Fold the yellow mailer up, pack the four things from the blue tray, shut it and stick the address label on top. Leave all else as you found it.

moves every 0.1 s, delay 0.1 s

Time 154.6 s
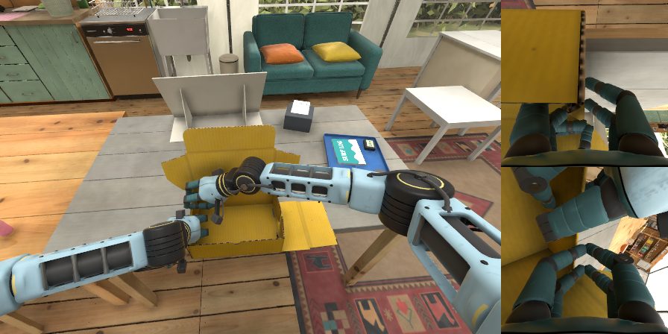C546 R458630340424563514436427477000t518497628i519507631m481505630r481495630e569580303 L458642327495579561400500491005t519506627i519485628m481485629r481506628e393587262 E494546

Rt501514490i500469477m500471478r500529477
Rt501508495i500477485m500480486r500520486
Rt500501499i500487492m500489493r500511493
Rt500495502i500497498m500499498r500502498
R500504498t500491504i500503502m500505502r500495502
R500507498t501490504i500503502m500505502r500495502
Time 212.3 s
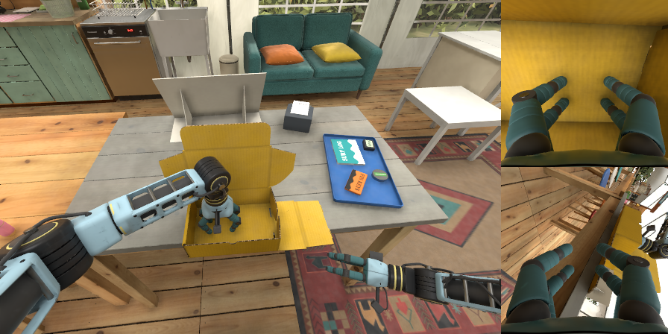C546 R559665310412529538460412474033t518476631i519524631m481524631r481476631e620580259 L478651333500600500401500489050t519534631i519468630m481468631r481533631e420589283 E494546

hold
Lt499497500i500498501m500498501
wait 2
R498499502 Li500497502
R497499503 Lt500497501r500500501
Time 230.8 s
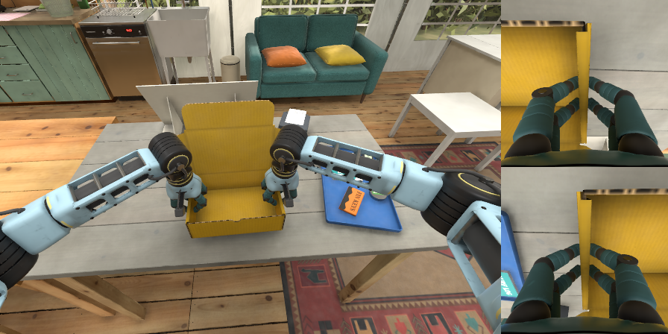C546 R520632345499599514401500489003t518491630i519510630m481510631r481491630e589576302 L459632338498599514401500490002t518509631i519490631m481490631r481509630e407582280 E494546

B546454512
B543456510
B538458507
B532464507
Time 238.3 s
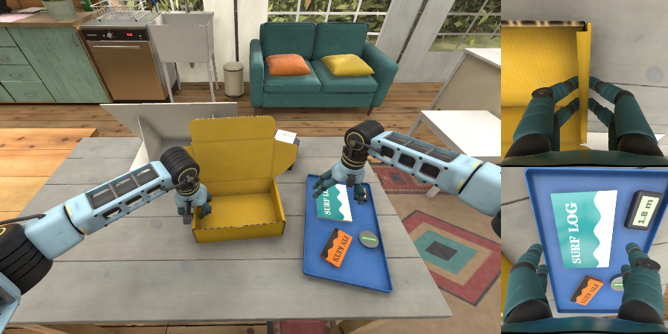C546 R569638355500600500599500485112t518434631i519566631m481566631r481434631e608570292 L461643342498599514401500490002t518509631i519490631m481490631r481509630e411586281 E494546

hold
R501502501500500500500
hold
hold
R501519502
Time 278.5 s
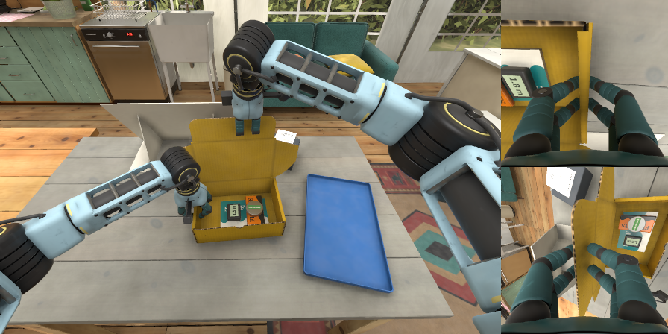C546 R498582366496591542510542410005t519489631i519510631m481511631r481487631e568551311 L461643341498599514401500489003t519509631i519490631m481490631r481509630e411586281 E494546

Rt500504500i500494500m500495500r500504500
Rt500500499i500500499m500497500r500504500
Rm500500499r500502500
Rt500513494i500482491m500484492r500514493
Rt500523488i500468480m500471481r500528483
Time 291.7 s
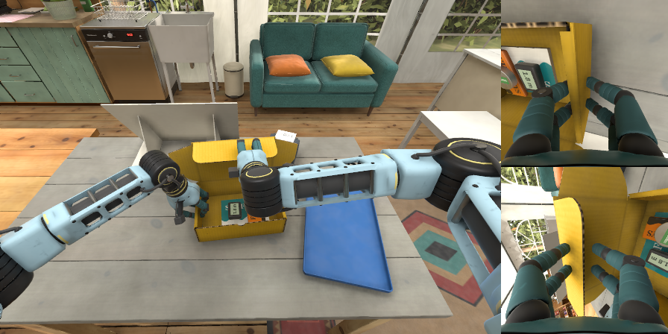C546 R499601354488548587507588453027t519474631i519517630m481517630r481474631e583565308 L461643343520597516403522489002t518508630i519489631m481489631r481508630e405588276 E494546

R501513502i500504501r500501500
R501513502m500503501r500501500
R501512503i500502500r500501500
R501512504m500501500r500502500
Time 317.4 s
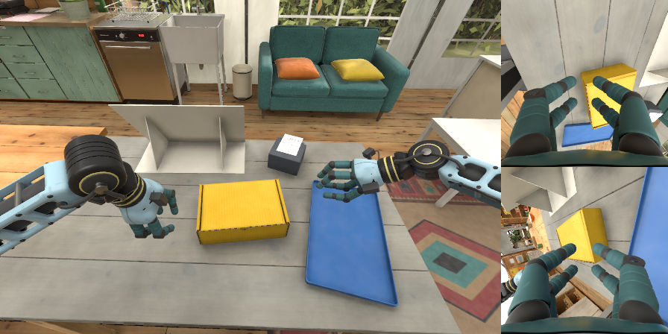C546 R552613343425562522560578483022t519481631i519519631m481519631r481482631e629564266 L454611314511597522504478597022t519519631i519481631m481481631r481519631e392579264 E494546

B549468558
B546469554
B538472546
B527480533
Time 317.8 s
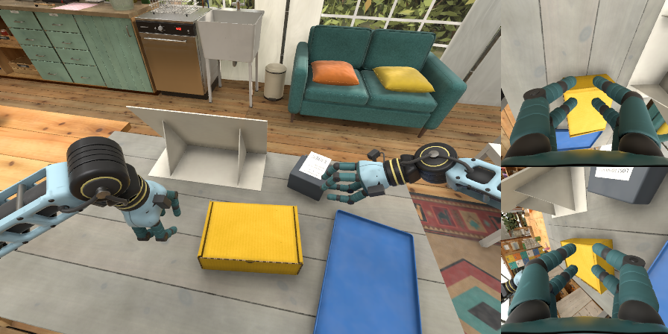C546 R553613340424562521559579483022t519481631i519519631m481519631r481482631e629562260 L455610311510597522504478597022t519519631i519481631m481481631r481519631e392579261 E494546

B515489518
hold
hold
hold
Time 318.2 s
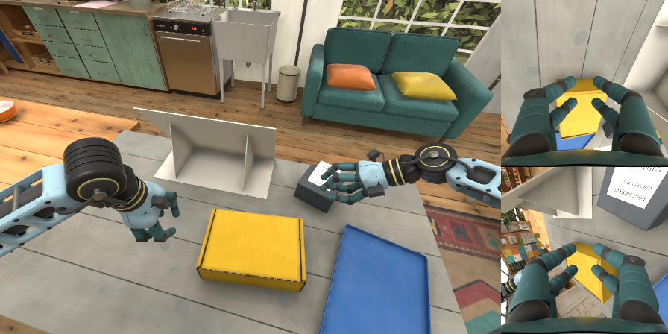C546 R553613339425562521560578483022t519481631i519519631m481519631r481482631e631562260 L455611311511597522504478597022t519519631i519481631m481481631r481519631e393579260 E494546

hold
hold
hold
R502502499
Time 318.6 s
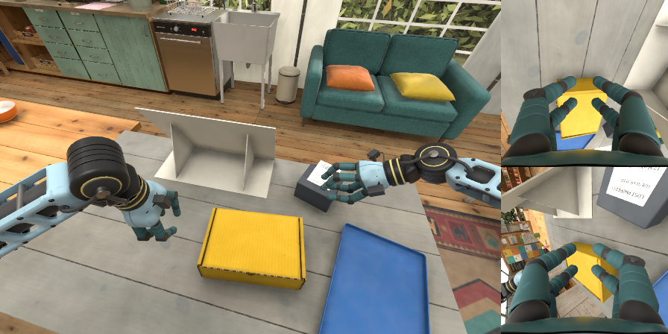C546 R554613340424562521559579483022t519481631i519519631m481519631r481482631e630562260 L456611312511597521504478597022t519519631i519481631m481481631r481519631e393579261 E494546

hold
hold
hold
hold
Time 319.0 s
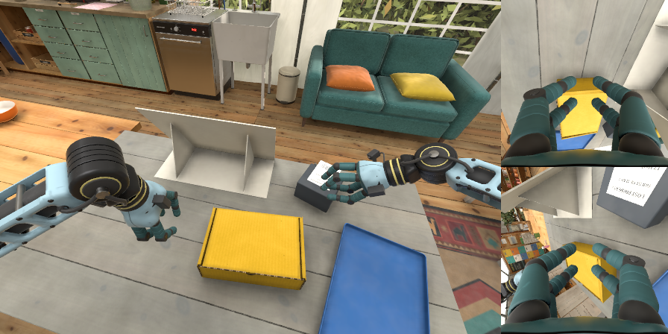C546 R554613340424562522560579483022t519481631i519519631m481519631r481482631e631562261 L456611312511597522504478597022t519519631i519481631m481481631r481519631e393579262 E494546

R520506514500504500500 L502500500
R537510528500509500500 L502500499
R551514540500512500500
R555517544500513500500
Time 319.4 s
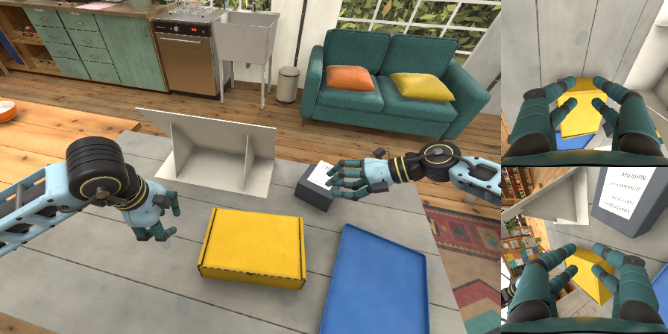C546 R562615348426562527558579479022t519481631i519519631m481519631r481482631e630564262 L456610312511597522504478597022t519519631i519481631m481481631r481519631e393579262 E494546

R557517546500514500500
R556518546500514500500
R556518545500515500500
R553522544500514500500
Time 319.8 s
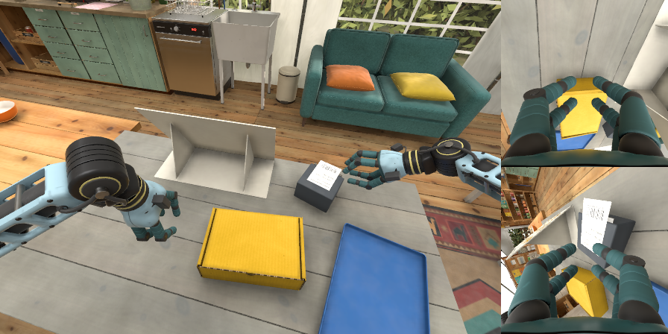C546 R580620363430561538553579470022t519481631i519519631m481519631r481482631e627568269 L456610312511597522504478597022t519519631i519481631m481481631r481519631e393579261 E494546

R539535539500511499500
R523546532500508499500
R510540521
R504525511
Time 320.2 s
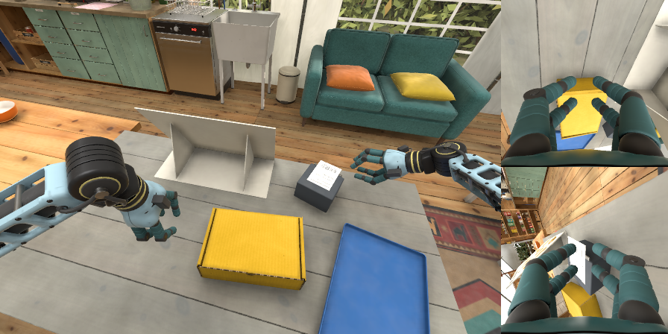C546 R589632374434561544550579465022t519481631i519519631m481519631r481482631e619576278 L456610311511597522504478597022t519519631i519481631m481481631r481519631e393579261 E494546

hold
hold
hold
hold
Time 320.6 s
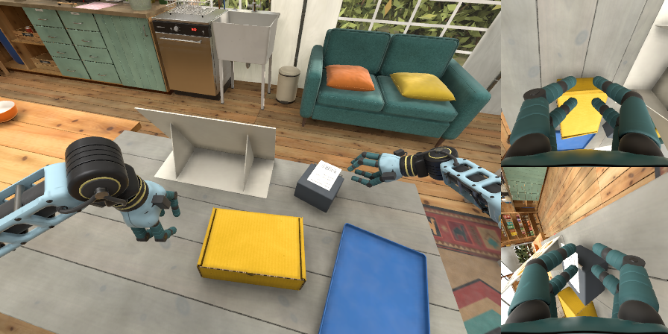C546 R589634375435561545550579465022t519481631i519519631m481519631r481482631e618578279 L456610311511597522504478597022t519519631i519481631m481481631r481519631e393579261 E494546

hold
R503502502
R504502501
hold
hold
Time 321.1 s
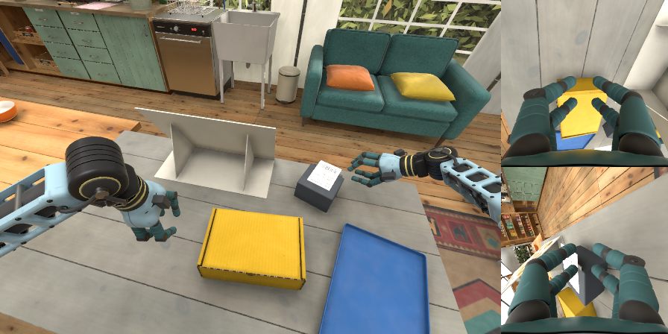C546 R590634375435561545550579465022t519481631i519519631m481519631r481482631e618577279 L456610311511597522504478597022t519519631i519481631m481481631r481519631e393579261 E494546

hold
hold
R490505510
R479509518
R474509522
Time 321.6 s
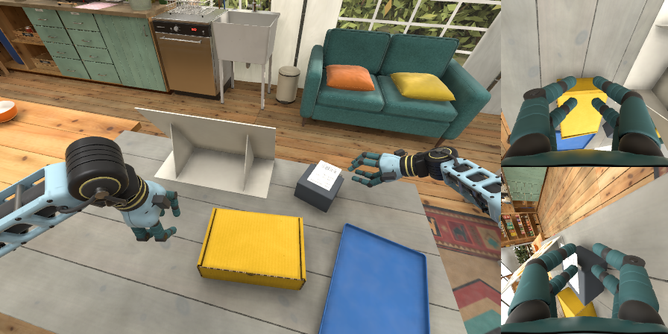C546 R588634376435561545550579465022t519481631i519519631m481519631r481482631e616578281 L456610312511597522504478597022t519519631i519481631m481481631r481519631e393579261 E494546

R478507520
R487504513
hold
L503500499
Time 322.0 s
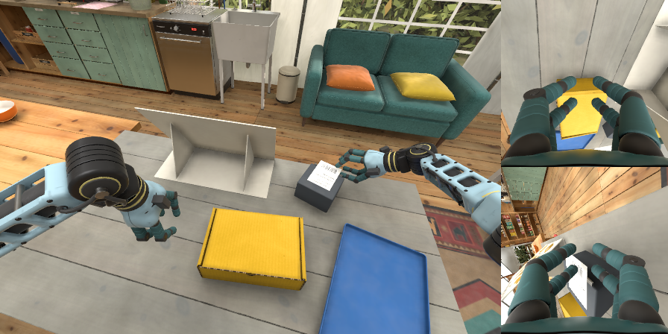C546 R581636381435561545550579464022t519481631i519519631m481519631r481482631e612580285 L456610311511597522504478597022t519519631i519481631m481481631r481519631e393579261 E494546

Rt500504500i500495500m500496500r500504500
hold
Rt500504500i500495500m500496500r500504500
Rt500504500i500495500m500496500r500504500
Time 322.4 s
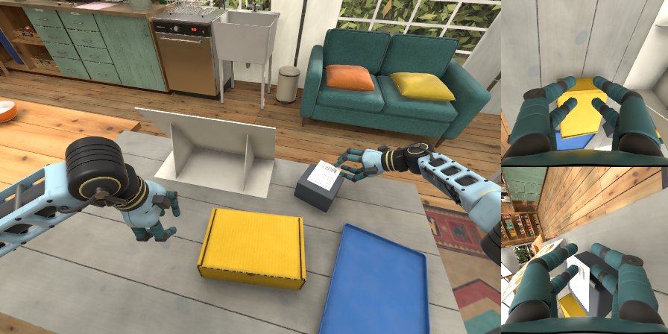C546 R580636381435561545550579465015t519484631i519515631m481516631r481484631e611580285 L456610311511597522504478597022t519519631i519481631m481481631r481519631e393579261 E494546

Rt500504500i500495500m500496500r500504500
Rt500504500i500495500m500496500r500504500
Rt500504500i500495500m500496500r500504500
Rt500504500i500495500m500496500r500504500
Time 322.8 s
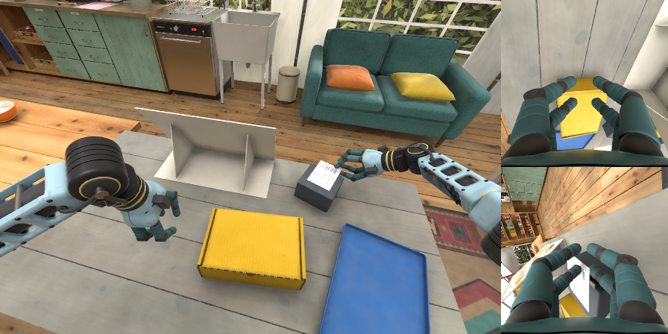C546 R580636381435561545550579465004t519489631i519510631m481511631r481489631e612580285 L456610311511597522504478597022t519519631i519481631m481481631r481519631e393579261 E494546

Rt500504500i500495500m500496500r500504500
Rt500504500m500496500r500504500
Rt500504500m500495500r500499500
Rt500503499i500494498m500495498r500505498
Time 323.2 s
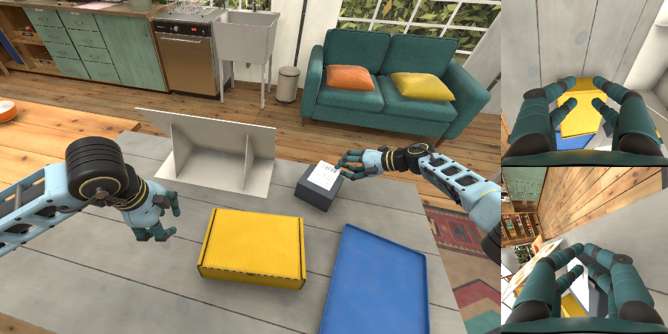C546 R580636381435561545550579465000t519493631i519506632m481508631r481491631e612580285 L456610311511597522504478597022t519519631i519481631m481481631r481519631e393579261 E494546

Rt500502498i500494497
Rt500504498i500492497m500495498r500508498
Rm500495498
hold
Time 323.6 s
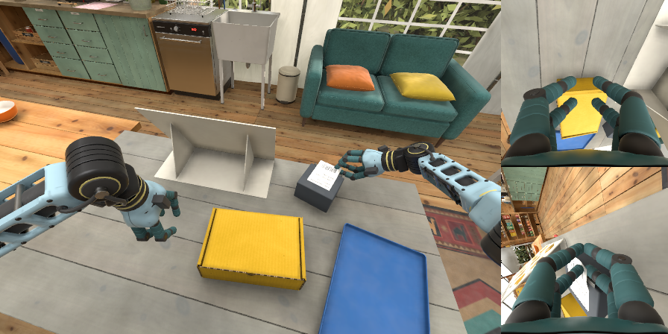C546 R580636382435561545550579465000t519493631i519505631m481507631r481492631e612580285 L456610311511597522504478597022t519519631i519481631m481481631r481519631e393579261 E494546

hold
R505497506
R508491509t500504498i500494497
R509482510t500503498
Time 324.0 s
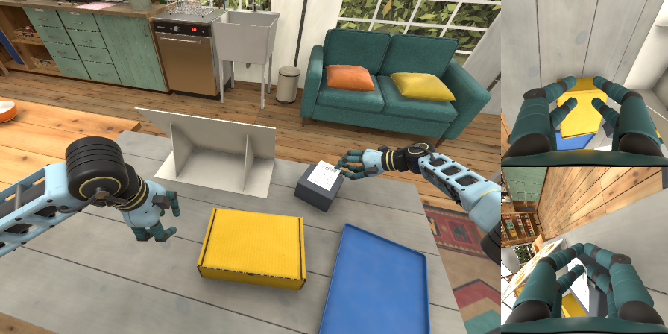C546 R580635382435561545550579465000t519493631i519505632m481507631r481492632e611579286 L456610312511597522504478597022t519519631i519481631m481481631r481519631e393579261 E494546

R508474508
R503466503
R499460497t500503499e520474489
R490457487500498500500i500495497
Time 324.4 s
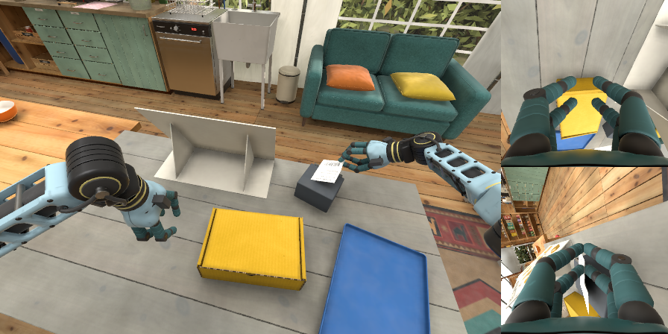C546 R582626384436562545550579464000t519493631i519505631m481506631r481493631e614574284 L456610311511597522504478597022t519519631i519481631m481481631r481519631e393579261 E494546

R480459477500495501500
R471471467500492501500
R463484461500488502500i500495498
R459494457500486502500
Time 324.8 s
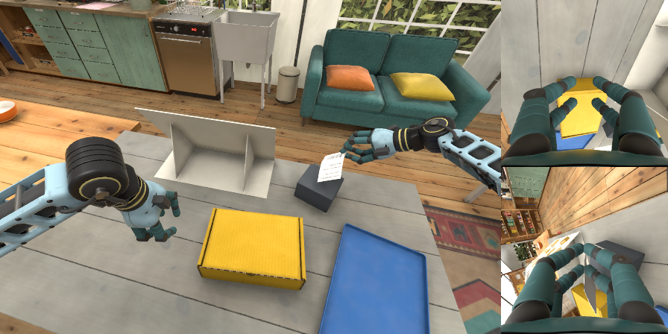C546 R575613376434562542552579467000t519493631i519505631m481506631r481493631e622568277 L456610311511597522504478597022t519519631i519481631m481481631r481519631e393579261 E494546

R457499456500485502500
R457500455500486502500t500502499i500495498
R457501455500486502500
R457501455500486502500
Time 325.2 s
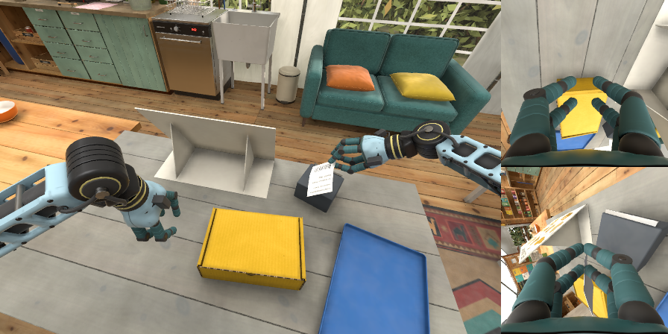C546 R560612361427561532556580476000t519493631i519505631m481506631r481493631e626566271 L456610311511597522504478597022t519519631i519481631m481481631r481519631e393579261 E494546

R456501455500485502500i500496498
R456501455500485501500m500496498
R457501455500485501500
R457501455500486501500
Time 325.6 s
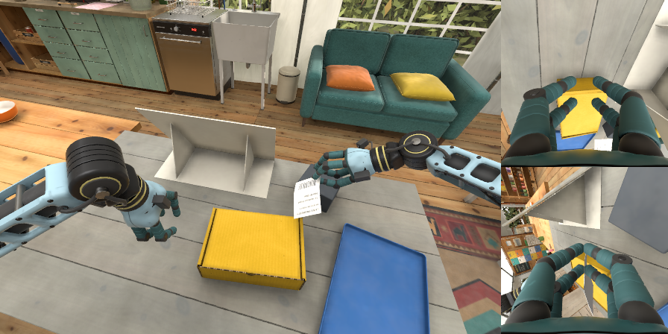C546 R545611346423560520558580485000t519493631i519505631m481506631r481493631e627566268 L456610312511597522504478597022t519519631i519481631m481481631r481519631e393579261 E494546

R459501457500486502500
R471501469
R485501482
hold
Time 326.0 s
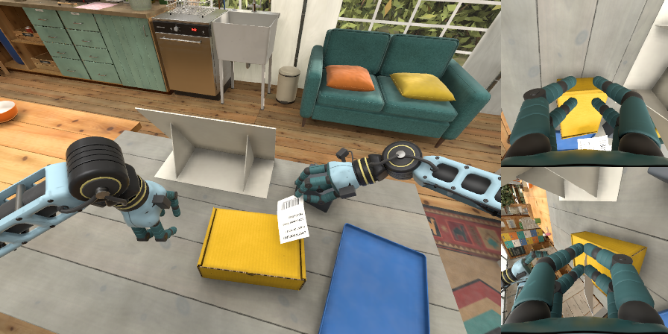C546 R532611334420559510559581493000t519493631i519505631m481506631r481493631e627566268 L456610312511597522504478597022t519519631i519481631m481481631r481519631e393579261 E494546

hold
Rt500502499
Rr500505498
R503502500500499500500
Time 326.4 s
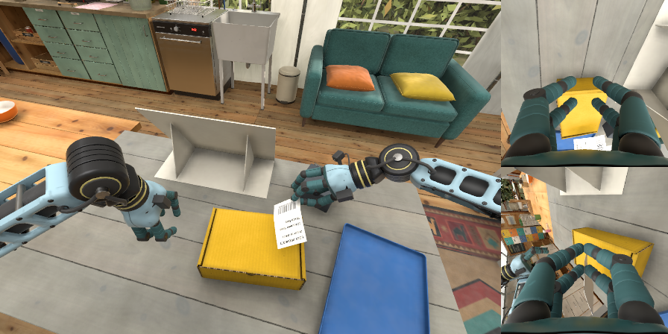C546 R532611333420559509558581493000t519493631i519505631m481506631r481493631e627566268 L456610312511597522504478597022t519519631i519481631m481481631r481519631e393579261 E494546

R500503499500500500500 L506502500500500501500
R486510495500503500500 L523506499497501504500
R470519491499506500500e488507521 L544511499494501508500e525506530
R460526489499509500500 L560515498491502511500e538497545
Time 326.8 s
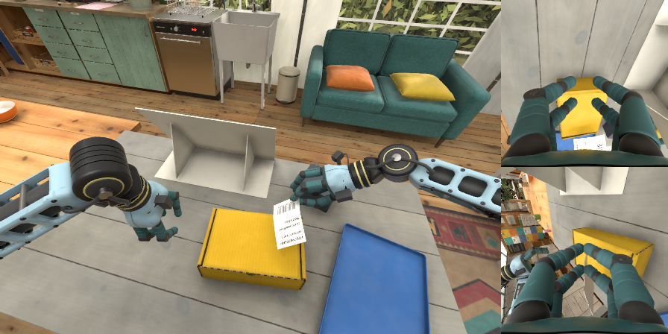C546 R529613332420559511558581493000t519492631i519505631m481506631r481493631e626568270 L459611312509598520505479598022t519519631i519481631m481481631r481519631e398581268 E494546

R459528489500510500500 L566516499490502513500e544485549
R470527491501508501500r500504497 L567516498490502513500e547475546
R483525493501504502500 L565517497490502513500e549471540
R496522496501501503500r500504498 L561524496492502510500e548477530
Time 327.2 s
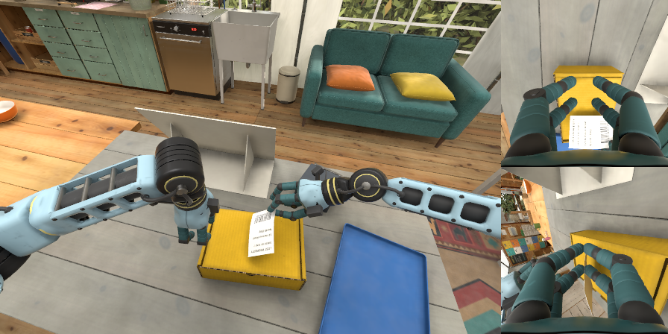C546 R516621329421559518557581487000t519492631i519505631m481506631r481493631e623570275 L480617311494599508509492599022t519519631i519481631m481481631r481519631e419575286 E494546

R504520498501500503500t500501499i500497498 L555531497494501507500
R509519499501500503500 L541534497497501504500
R510516499501500503500r500505498 L528533497
R508511499t500502499 L515528498
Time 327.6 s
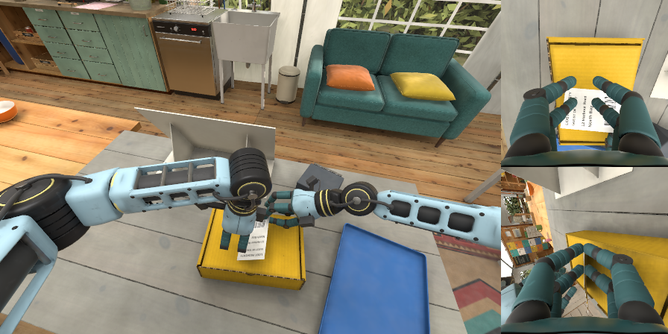C546 R515627328419556519554583487000t519492630i519505630m481506630r481493631e622573274 L496626310485599501511500599022t519519631i519481631m481481631r481519631e435574292 E494546

L507522499
R505504501
L502508500
hold
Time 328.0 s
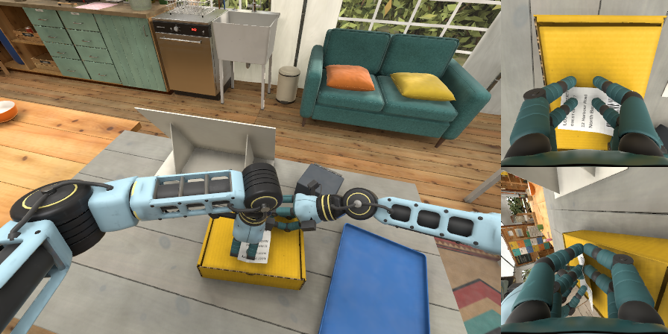C546 R516629328419555520554584488000t519492630i519505630m481506631r481493631e623574274 L498631310486599502511500599022t519519631i519481631m481482631r481519631e437576292 E494546

hold
L502506500
Rt500501500i500498499m500496499r500504498 Lm500498501
Rt500497500i500503500m500501499r500500499 L502506500r500500501
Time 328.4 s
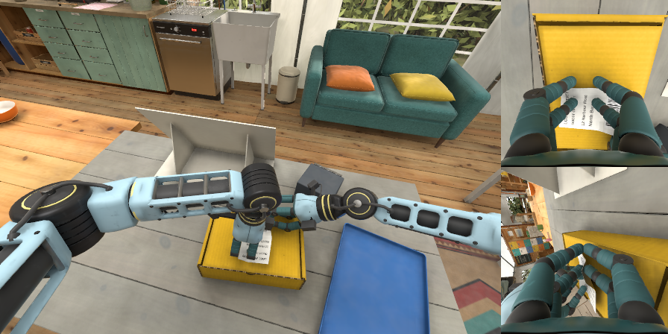C546 R516629328419555520554583488000t519492630i519505630m481507631r481493631e623574274 L498631310487599502511500599022t519519631i519481631m481482630r481519630e437576292 E494546

Rt500492501i500510501m500506500r500495500
Rt500491501i500512501m500508500r500492500
Ri500509500m500507500
Rt500498500i500504500 Lm500498501
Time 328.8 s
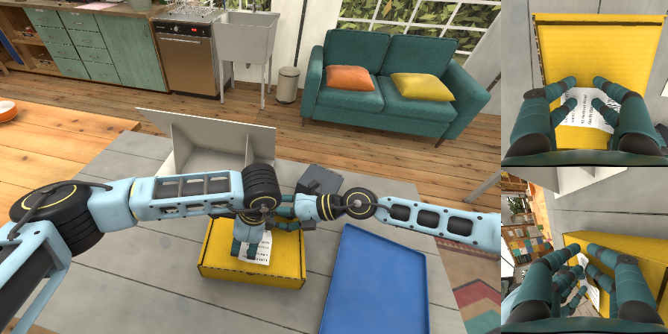C546 R516629328419555520554584488014t519484631i519515631m481514631r481488631e623574274 L499631310487599502511499599022t519519631i519481631m481481631r481518630e437576292 E494546

R506502501m500503500 Lr500501502
R509502500m500501500
R512501500t500501500i500499500
R514501500m500499500 Lm500499501
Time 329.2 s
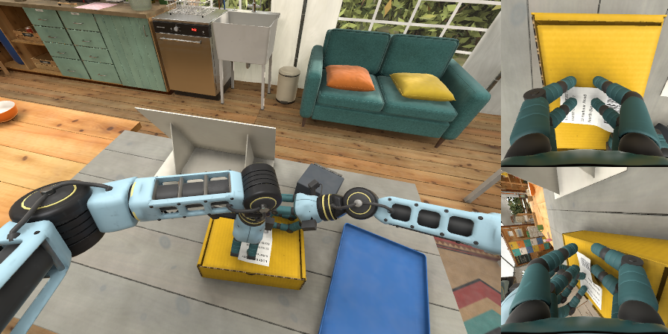C546 R517629328419555520554583488018t519483631i519517631m481518631r481485631e623574273 L499631310487599503511499599022t519519631i519481631m481481631r481518631e437576292 E494546

R518500500m500497499 Lr500502502
R525498499t500501500i500499500
R532496494t500489500i500511500m500510499r500489500
R536492487t500478500i500522500m500524498r500477500 Lr500503502
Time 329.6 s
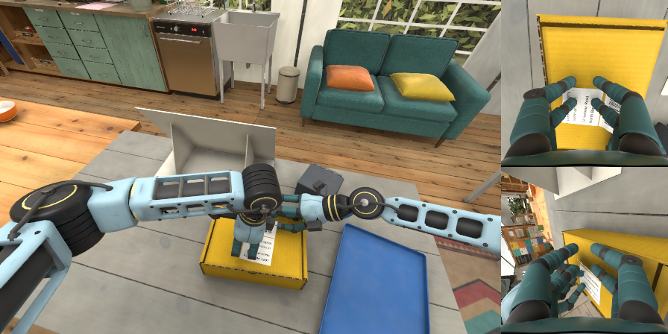C546 R521628327419555520553584487016t519484631i519516631m481517632r481484631e626572269 L499631310487599503511499599022t519519631i519481631m481481632r481518631e437576292 E494546

R539488477499499500500t500480500m500527497
R541484465m500525497
R541481456m500518497
R538480451m500502500 Lr500505501
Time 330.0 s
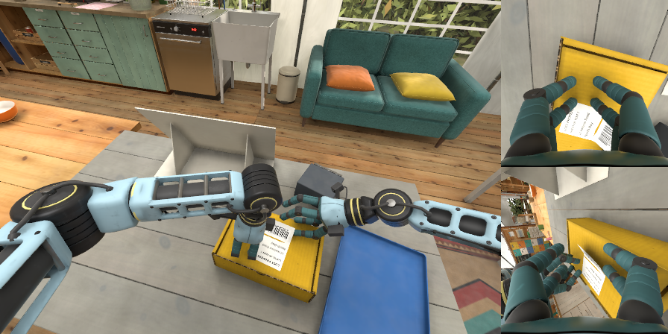C546 R532623320419555521554583487058t519463631i519536631m481544630r481463631e632562257 L499632310487599502511499599022t519519631i519481631m481481631r481517631e436576292 E494546

R536480450m500494502 Lm500499500
R536479450m500491502 Lr500506501
R531482457 Lr500506502
R521489472
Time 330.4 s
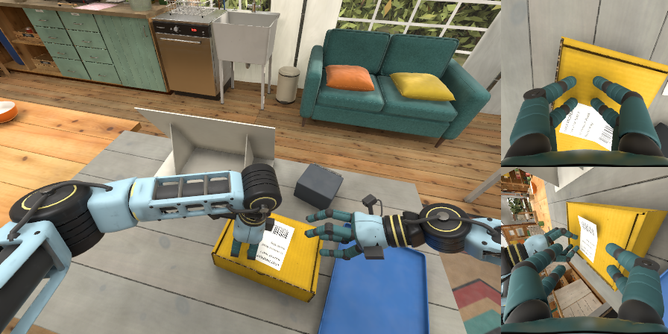C546 R544615304419555521554583487059t519462631i519538631m481540631r481462631e633548238 L499632310487599502511499599022t519519631i519481631m481482631r481518630e436576292 E494546

R511496486 Lm500498501
Lr500506502
hold
Lm500498501
